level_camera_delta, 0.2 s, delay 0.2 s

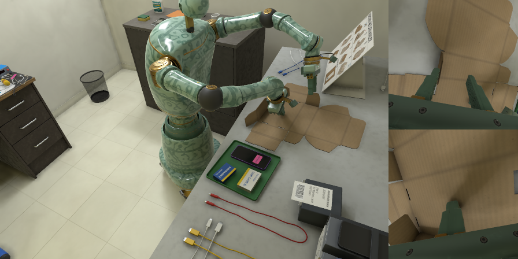R 324 798 968, 35 90 27, -49 42 -76, 0. L 465 725 1018, 4 91 -41, -54 -32 -77, 50. Base. Camera 814, -7 66 75, 99 11 0

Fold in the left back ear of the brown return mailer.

R500508501500500501500 L470535456499500502501 B500500500
